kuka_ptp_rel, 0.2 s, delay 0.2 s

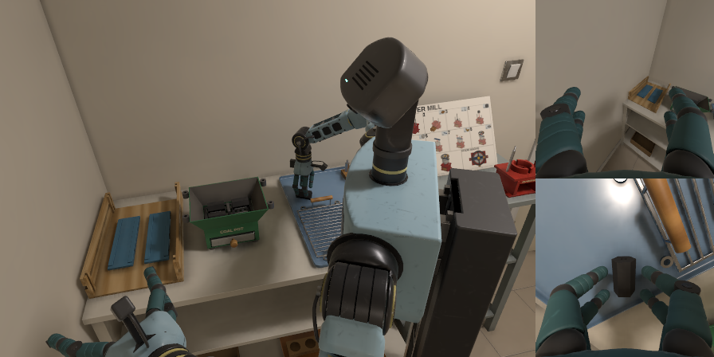R joints 69 89 -99 82 -86 60 86, 358 -572 49, 0 0 -100, 6 100 0, 43, tips 19 -29 131, 19 30 131, -19 29 131, -19 -30 131. L joints -1 42 68 132 -80 89 -97, 368 393 490, 88 -43 -21, -43 -90 6, 112, tips 19 66 131, 19 -66 131, -19 -66 131, -19 66 131. Torso joints 799. Base. Camera 52 622 897, 30 -79 -54, -95 -32 -6

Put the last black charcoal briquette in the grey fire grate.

R: PTP_REL {A1 -0.49, A2 -0.39, A3 -0.17, A4 -0.43, A5 0.23, A6 -0.65, A7 -0.12}
R: GRIP(43.0)
L: PTP_REL {A1 0.01, A2 -0.02, A3 0.08, A4 0.03, A5 0.05, A6 0.05, A7 0.01}
